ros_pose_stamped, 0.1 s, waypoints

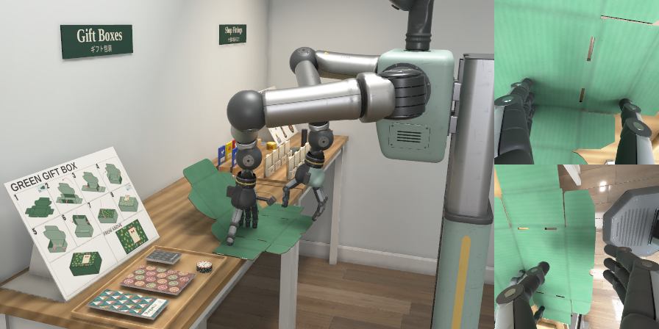R 357 -54 844, 22 0 -98, -98 1 -22, 85, tips 0 -53 145, 23 50 146, 0 50 146, -23 50 147. L 509 87 798, 11 -3 -99, 1 100 -3, 126, tips 0 77 144, 23 -74 147, 0 -74 147, -23 -74 146. Base. Camera -15 1545 1408, 32 -91 -25, -94 -33 2
right_pose: {position: {x: 0.3569, y: -0.0535, z: 0.8444}, orientation: {x: -0.701, y: 0.705, z: -0.077, w: 0.076}}
right_gripper: {position: 0.0853}
right_thumb: {thumb_x: 0.0000, thumb_y: -0.0526, thumb_z: 0.1451}
right_index: {index_x: 0.0230, index_y: 0.0500, index_z: 0.1463}
right_middle: {middle_x: 0.0000, middle_y: 0.0504, middle_z: 0.1463}
right_ring: {ring_x: -0.0230, ring_y: 0.0501, ring_z: 0.1466}
left_pose: {position: {x: 0.5089, y: 0.0870, z: 0.7982}, orientation: {x: 0.003, y: 0.998, z: -0.013, w: 0.057}}
left_gripper: {position: 0.1261}
left_thumb: {thumb_x: 0.0000, thumb_y: 0.0773, thumb_z: 0.1439}
left_index: {index_x: 0.0230, index_y: -0.0740, index_z: 0.1466}
left_middle: {middle_x: 0.0000, middle_y: -0.0738, middle_z: 0.1466}
left_ring: {ring_x: -0.0230, ring_y: -0.0745, ring_z: 0.1465}
base: {forward: 0.0000, left: 0.0000, turn_left: 0.000}

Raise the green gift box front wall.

right_pose: {position: {x: 0.3603, y: -0.0524, z: 0.8443}, orientation: {x: -0.701, y: 0.705, z: -0.077, w: 0.076}}
right_gripper: {position: 0.0852}
right_thumb: {thumb_x: 0.0000, thumb_y: -0.0526, thumb_z: 0.1452}
right_index: {index_x: 0.0230, index_y: 0.0505, index_z: 0.1463}
right_middle: {middle_x: 0.0000, middle_y: 0.0509, middle_z: 0.1463}
left_pose: {position: {x: 0.5082, y: 0.0888, z: 0.7883}, orientation: {x: 0.004, y: 0.998, z: -0.011, w: 0.058}}
left_gripper: {position: 0.1255}
left_thumb: {thumb_x: 0.0000, thumb_y: 0.0733, thumb_z: 0.1461}
left_index: {index_x: 0.0230, index_y: -0.0733, index_z: 0.1465}
left_middle: {middle_x: 0.0000, middle_y: -0.0737, middle_z: 0.1467}
left_ring: {ring_x: -0.0230, ring_y: -0.0733, ring_z: 0.1466}
base: {forward: 0.0007, left: -0.0005, turn_left: 0.000}
